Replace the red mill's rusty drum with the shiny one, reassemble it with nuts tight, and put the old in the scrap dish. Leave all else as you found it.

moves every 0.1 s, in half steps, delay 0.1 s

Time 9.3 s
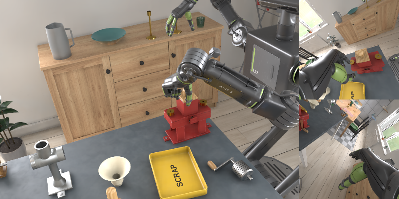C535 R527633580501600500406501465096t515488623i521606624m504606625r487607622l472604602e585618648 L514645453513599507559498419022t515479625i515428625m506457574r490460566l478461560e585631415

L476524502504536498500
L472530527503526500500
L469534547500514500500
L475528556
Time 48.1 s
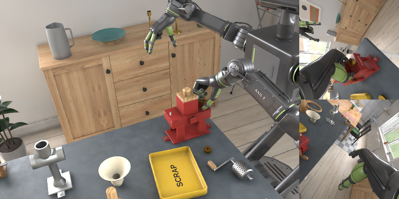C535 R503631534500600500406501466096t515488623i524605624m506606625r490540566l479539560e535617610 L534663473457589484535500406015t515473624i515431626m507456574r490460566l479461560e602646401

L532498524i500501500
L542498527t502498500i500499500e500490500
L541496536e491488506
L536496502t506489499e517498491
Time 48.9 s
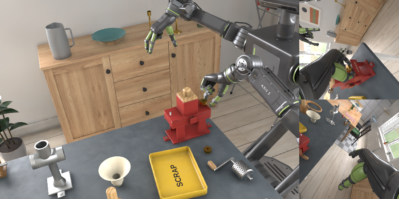C535 R503630534500600500406500466096t515488623i524605624m506606625r490540566l479539560e536617610 L541663476456588484535500407013t517472624i515433625m507456574r490460566l479461560e604645400

L463498462t499502501e509504494
L468498499i500507499
L477498543t500501500i501508499
L506498545i500503500
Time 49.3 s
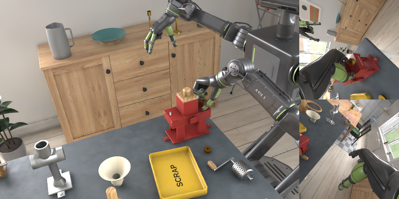C535 R503631534500600500406501466096t515488623i524605624m506606625r490540566l479539560e535617610 L534663473457589484535500407016t515474625i515431625m507456574r490460566l479461560e602645401

L533498525i500500501
L542498527i500499500
L539498535t504495500
L536498502t506489499
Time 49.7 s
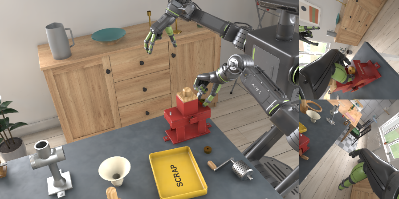C535 R503631533500600501406501466096t515488623i524605624m506606625r490540566l479539560e536617610 L537663480456588483536500407023t511483625i515433626m507456574r490460566l479461560e598644403

L526498459t504487498
L500498457t501495499
L473498477t499500500
L462498474t499502500
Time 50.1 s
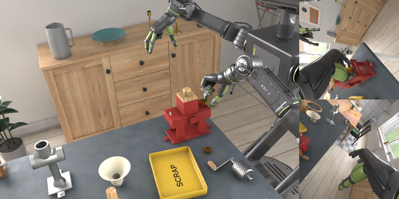C535 R503631534500600500406500466096t515488623i524605624m506606625r490540566l479539560e536617610 L541663476456588483536500407012t517472624i515433625m507456574r490460566l479461560e604645400

L463498462i499502500
L468500499t499502500i499507499
L479500544i500508499
L508498546i500503500e471486518
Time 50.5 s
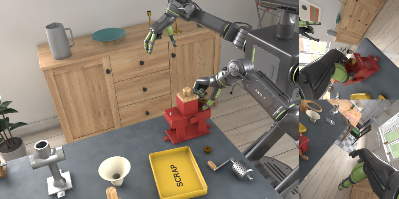C535 R503631534500600500406501466096t515488623i524605624m506606625r490540566l479539560e535617610 L534663473457589484535500406015t516474624i515431626m507456574r490460566l479461560e602646401

L533496525i501500500
L542496527t502498500i500499500
L539496535t504494500
L536498502t506489499
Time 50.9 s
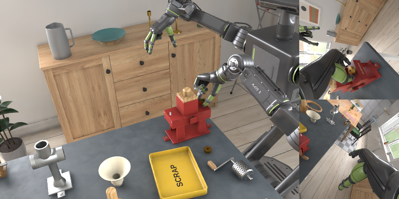C535 R503631533500600501406501466096t515488623i524605624m506606625r490540566l479539560e536617610 L537663480456588483536500407024t511483625i515433625m507456574r490460566l479461560e598644403

L526498459t504488499
L498498456t501496499
L471498475t499500500
L465498473t498502500
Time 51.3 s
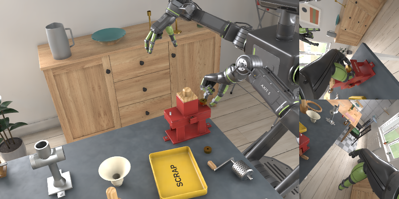C535 R503631534500600500406500466096t515488623i524605624m506606625r490540566l479539560e536617610 L541663476456588483536500407013t517472624i515432625m507456574r490460566l479461560e604645400

L468500466
L473500502i501507499
L481498545t500501500i501506499
L506496545i500502500
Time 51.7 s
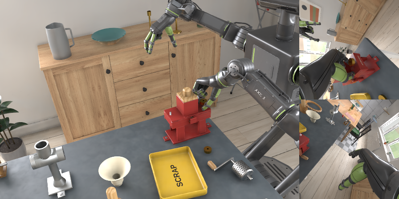C535 R503631534500600500406501466096t515488623i524605624m506606625r490540566l479539560e535617610 L534663473457589484536500407015t515474624i515431625m507456574r490460566l479461560e602646401

L532496524i500499500
L541498529i500499500
L538498536t504493500
L533498500t503489499e522492487
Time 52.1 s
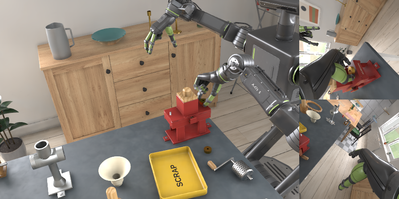C535 R503631533500600501406501466096t515488623i524605624m506606625r490540566l479539560e536617610 L538663481456588483536500407024t513483625i515432625m507456574r490460566l479461560e598644403

L524500455t501490499e558504466
L499498454t500497499
L475498481t499501500
L473498502
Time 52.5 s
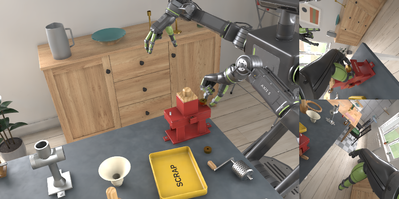C535 R503631534500600500406500466096t515488623i524605624m506606625r490540566l479539560e536617610 L541663476456588483536500407013t516472624i515432625m507456574r490460566l479461560e604644400

L484500511
Li500503500
hold
L504496501
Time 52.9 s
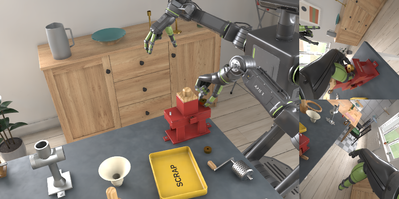C535 R503631534500600500406501466096t515488623i524605624m506606625r490540566l479539560e535617610 L537663477457588483536500407016t515475624i515432625m507456574r490460566l479461560e601645402

hold
hold
hold
L499498502
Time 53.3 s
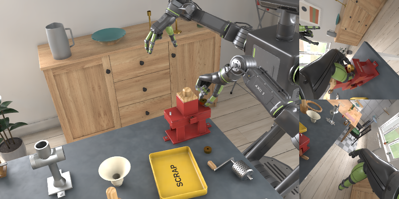C535 R503631534500600500406500466096t515488623i524605624m506606625r490540566l479539560e536617610 L537663477456588483536500407015t515474624i515432625m507456574r490460566l479461560e601644402

L498496503t500495500i500505500
Lt500499500
Li500505500
Lt500497499i500502499
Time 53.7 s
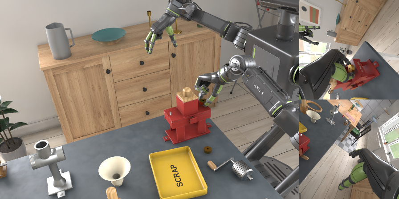C535 R503631534500600500406500466096t515488623i524605624m506606625r490540566l479539560e536617610 L537663478456588483536500407014t515475625i515436626m507456574r490460566l479461560e600644402

Lt501488497i501509497m500500499r500500499l500500499
Lt502479494i503517494m500500497r500500497l500500497
Lt503474492i504521492l501500497
L502494501m500500497r500500497
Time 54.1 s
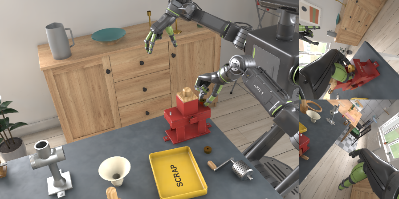C535 R503631534500600500406500466096t515488623i524605624m506606625r490540566l479539560e536617610 L537663478456588483536500407012t515474624i515438625m507456573r490460565l479461558e600644402

L502492501m500500497r500500497l501499498
L503490502m500500497l500500498
L504490501m500500497r500500497l500500498
L503488500m500500497r500500497l500500498
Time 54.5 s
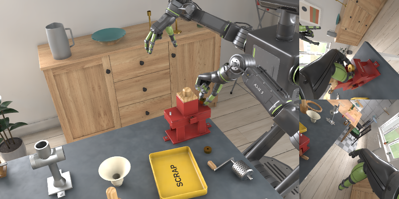C535 R503631534500600500406500466096t515488623i524605624m506606625r490540566l479539560e536617610 L537662478456588483536500407011t515473624i517438625m507456569r491460561l479460555e600644402

L502488501
Lm500500497r500499497l500499498
hold
hold
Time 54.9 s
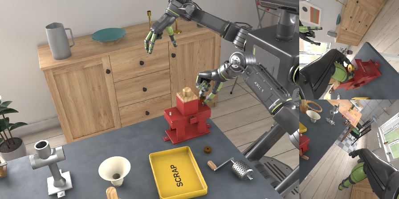C535 R503631534500600500406500466096t515488623i524605624m506606625r490540566l479539560e536617610 L537660478456588483536500407011t514473624i517438625m507456566r491460558l479460553e600643402

R509504472t500511501i500485501m500488500 L514482478t504479494i501518494m500499498r499499499l500499499
R516510442 L528468453t504481494i501516494l500499499
R523514420t500513501m500488500 L538476426t504483495i501515495r499499499
R526516409500498500500t500505500m500495500 L542496411t502484495i502514495r500498499
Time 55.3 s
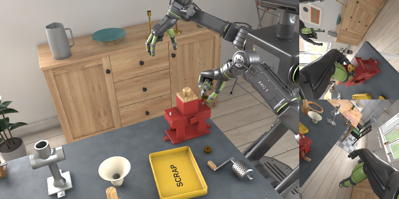C535 R504632528500600500406500466084t515496624i524593626m506597625r490540566l479539560e534616605 L539657473456588483536500407011t516472624i515437625m507455563r490459557l478459552e605642400

R527518405m500499500 L541524413t501485496i502514496
R526518407t500506500i500497500m500498500r500501499l500500499e488484423 L536552429i502513496
R525520408t500501500i499500500m501500500r500501500l500499500e492484421 L523578460t500486496e581524486
R525518411499498502500t500505500i500498500m500497500 L512596484
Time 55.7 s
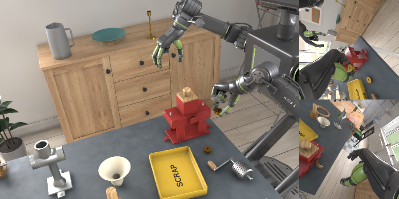C535 R510636507501600501406501465074t515502624i524590625m506593625r490540566l479539559e530613589 L548662455456588484536501407012t517472624i515437625m507455563r490457556l478458551e626647393

R525518411t500499500i500501500m500499500r500500501 L505600496
R528516411m500499500 L503594500t501487497i502513496
R529514412l500501500 L502574501
R530510417i500501500e515492421 L503552502
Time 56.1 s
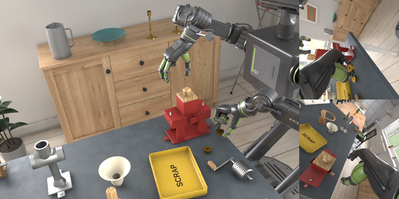C535 R515641487500600501407501464071t515504624i524589625m506591625r490540566l479538560e529612570 L550684452456588484536500407012t516472624i515437625m507455563r490457556l478458551e635653393

R527506435 L502526504
R522504454
R511502478
hold
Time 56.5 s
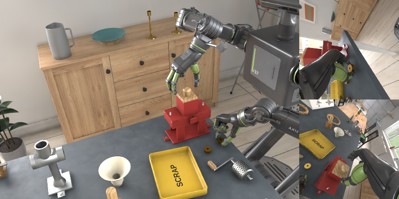C535 R521643471500600501407500464072t515504624i524590625m506591625r490540566l478539560e532610555 L550691452456588483536500407012t516473624i515437625m507455563r490457556l478458551e637655393

R500498503
hold
hold
hold
R501498506
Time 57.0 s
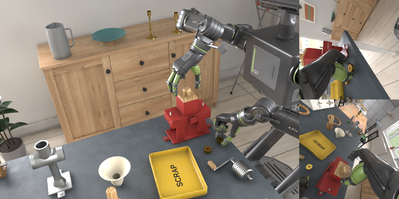C535 R521643470500600500407500464072t515504624i524590625m506591625r490540566l478539560e532611554 L550691452456588483536500407012t516473624i515437625m507455563r490457556l478458551e637655393

hold
R499496504 L500498503
Lt500487497
hold
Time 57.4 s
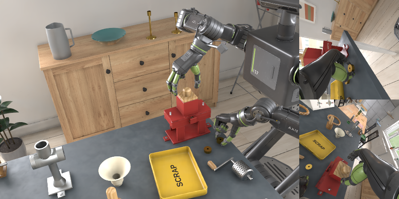C535 R521643471500600500407500464072t515504624i524590625m506591625r490540566l478539560e532611554 L550691452456588483536500407012t516473624i515437625m507455563r490457556l478458551e637655393

hold
R502498504
L500502503
L500504503
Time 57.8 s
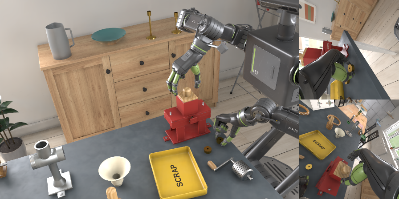C535 R521643471500600500407500464072t515504624i524590625m506591625r490540566l478539560e532611554 L550691452456588483536500407012t515473625i515437625m507455563r490457556l478458551e637655393

L500504503
L502504501
L502504501
L502504501
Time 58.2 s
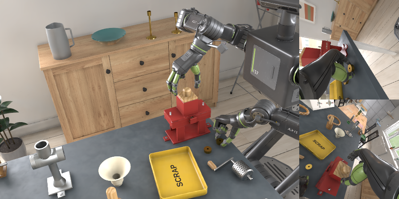C535 R521643471500600500407500464072t515504624i524590625m506591625r490540566l478539560e532611554 L550693452456588484536500407012t515473625i515437625m507455563r490457556l478458551e637655393

L500498503
hold
hold
hold
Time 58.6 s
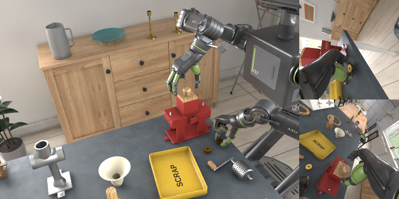C535 R521643471500600500407500464072t515504624i524590625m506591625r490540566l478539560e532611554 L550693452456588483536500407012t515473625i515437625m507455563r490457556l478458551e637655393

L503498502
hold
R502506504 Lt501491498i501508498
R504532505 Lt500498500i500502500
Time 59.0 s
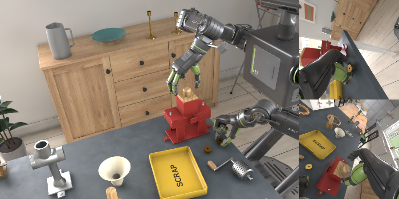C535 R521643471500600500407500464072t515504624i524590625m506591625r490540566l478539560e532611554 L550693452456588483536500407012t514473625i515437625m507455563r490457556l478458551e637655393

R506552505500502500500 Lt500502500i500499500
R504552505 L500498503t500504500i500497500
R502540504t500508500i500492500m500492500 L500488503t500506500i500493500m500500501r500500501l500500501
R500520503t500512500i500488500m500488500 L502462501t501506500i500491500m500501505r500502504
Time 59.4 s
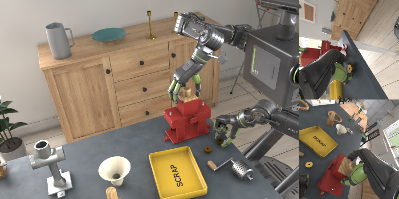C535 R522653471500600500406500465072t515504624i524590625m506590625r490540566l478539560e530615555 L550693452456588483536500407016t514476625i515434625m507455563r490457556l478458551e637655393

Rt500511500i500488500m500488500 L501438498500498500500t501503500i500494500m500501506r500501503l501502505
Rt500498500i500488500m500488500 L496434492505492494500m499500506r500502506l500501503
Rt500501500i500499500m500499500 L491444488508486489500m499500506r500501505l501503504
Rt501514498i499496499m500496498r500500498l500500498 L489456484511482483500t500499500m500501505r500500504l501502503
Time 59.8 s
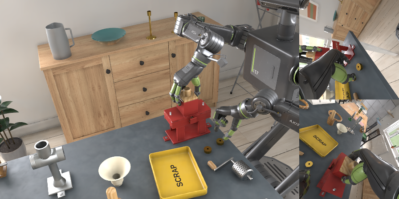C535 R522655471500600500406500465055t515508625i524578626m507578626r490540566l478539560e529617555 L549681451460590484539501408024t515480625i515427626m506456569r490459561l478460555e635653393

R503498502t502528496i499493498m499493497r500500497 L491464483513478480500m500501504r500500502
Rt502532494i499488498m499489496l501500497 L489470482514476478500m500500502r500500502l500500502
Rt502529495i499486498m499487497r500500497 L489472479514474478500
Rt502530494i499483497m500484496r500500497l501501498 L487472478513474480500r500500502
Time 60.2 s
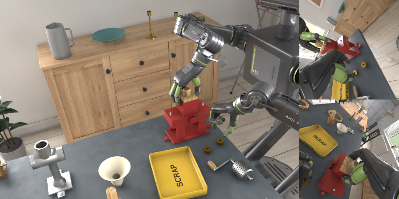C535 R522655471500600500406500465053t515512624i524580625m506580625r490540564l479539557e529617555 L547674446477597488555503416022t515479625i515427626m506457574r490460565l479462558e630650393

Rr500500497l501501498 L487472478515476481500l500499501
Ri499484498r500500497l500500498 L489472479515478481500
Rl500500498 L489474479512478481500
Rt502531494m499485497r500501497l500500498 L489478484508482486500
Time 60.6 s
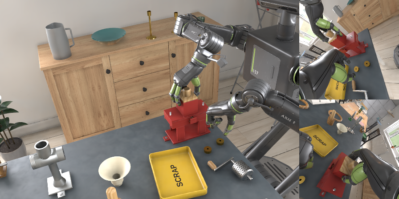C535 R522655471500600500406501465052t515512624i524579625m507579625r490540560l479540555e529617555 L545668441493600496570502428023t515479625i515427626m506456574r490459566l479461559e626649393

L494484491506488489500
Rr500501498l500501498 L500492497504494495500
hold
Rr500501498 L500498503
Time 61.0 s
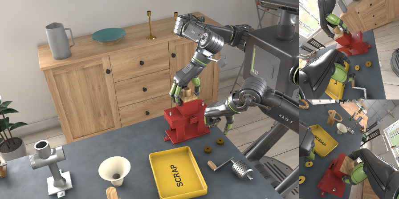C535 R522655471500600500406500465052t515512624i524579625m506579625r490541558l478541552e529617555 L544666439500600500575500434023t515479625i515427626m506456574r490459566l479461559e623647394

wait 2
Lt500505501i501494501m500500507
Lt500516502i501482502m499496525
Lt500526500i503475500m498472545
Lt500527497i507478498m500448542
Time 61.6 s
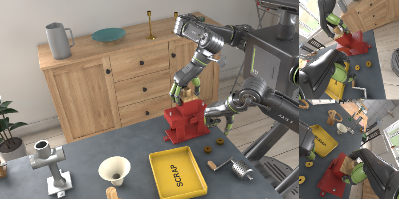C535 R522655471500600500406500465052t515512624i524579625m506579626r490542556l478541552e529617555 L544666439500600500575500434032t515485626i516419627m506457583r490459566l479461559e623647394

Li507485497m501447524
Li505492498m502463506
Lm501483500
hold
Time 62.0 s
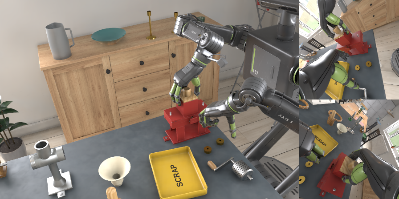C535 R522655471500600500406500465052t515512624i524579625m506579626r490542556l478541552e529617555 L544666439500600500575500434096t515511623i523395625m506401626r490459566l479461559e623647394

hold
Lm500499500
hold
R502490504 L499494504500496500500t500486501i500509501m500510500
R502472504 L493488510500486500500t500483501i500512501m500512500
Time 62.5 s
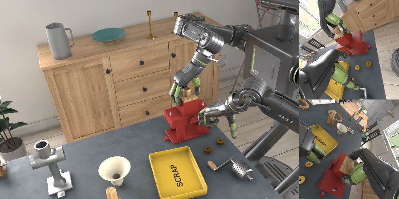C535 R522655471500600500406500465052t515512624i524579625m506579626r490542556l478541552e529617555 L544666439500600500575500434096t515511623i524395624m506394625r490459566l479461559e623647394

R502448504 L487482518500476500500t500485501i500513500m500512500
R501428506e516464499 L483478519500470500500t500488500i500511500m500512500
R495430524e512466514 L480474523500468500500t500493500i500511500m500512500
R485448559e497482550 L479474524500466500500t500492500i500502500m500502500r500500499
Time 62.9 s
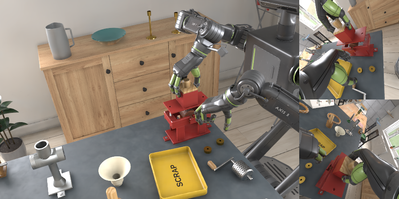C535 R522644472500600500406500465052t515512624i524579626m506579626r490542556l478541552e531612555 L540662442500600501586500449066t515492624i523412625m506411625r490459566l479461559e620645394

R474472591e485500582 L479476524500466500500t500498500i500501500m500502500r499500500
R469488604e484510594 L477474523499466502500t500495500i500503500m500503500r500500499
R470496605e489516597 L479476524499466502500t501485498i500510499m500510498r500500497l500500498
R471496604e495518596 L480476523500464500500t500499500i500501500m500501500r500501500l501500500e466472515
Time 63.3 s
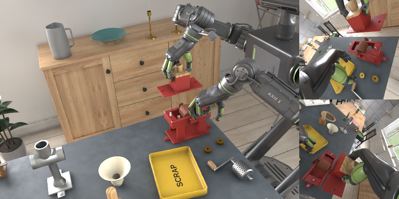C535 R515639491500600500406500465052t515512624i524579626m506579626r490542556l478541552e529611571 L535657447500600500596500473055t515486624i523416625m506416625r490460566l478461559e613641397

R473496602e501522594 L482480524500464500500t500505500i500499500m500499500r500500501
R473496602e507524593 L482482524500466500500m500498501l500500501
R470498603e513526592 L481486528500466500500t500505500
R471496601e519524587 L478486536500466500500
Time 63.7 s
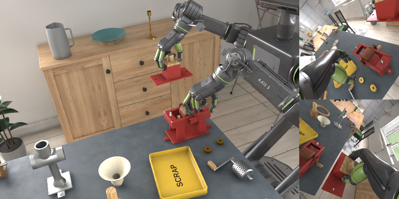C535 R509639513500600500406500465052t515512624i524579626m506579626r490542556l478541552e530616592 L530653452500600500600500500055t515487624i523418625m506418625r490460566l479461559e605636400

R474498593e522524577 L474492548500466500500
R480496575e521520561 L470498563500466500500
R486496552 L472506569500470500500
R495496524 L478510559500476500500
